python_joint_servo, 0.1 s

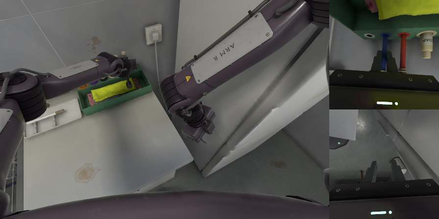R joints 121 3 -139 116 -64 21 -41, 363 -172 128, -8 -47 -88, 75 -61 26, 32. L joints 77 19 -104 53 -23 -34 120, 797 167 108, 81 12 -58, -15 99 0, 11. Torso joints 758. Base. Camera 128 -3 657, 56 -3 -83, -5 -100 0
right.servo_j([2.111, 0.045, -2.418, 2.024, -1.117, 0.359, -0.708])
right.gripper.move(0.032)
left.servo_j([1.350, 0.338, -1.821, 0.927, -0.399, -0.591, 2.093])
left.gripper.move(0.011)
torso.move(0.758)
base.move(0.000, 0.000, 0.000)

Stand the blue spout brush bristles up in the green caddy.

left.servo_j([1.341, 0.334, -1.825, 0.917, -0.386, -0.588, 2.089])
left.gripper.move(0.007)
base.move(0.000, 0.000, -0.001)
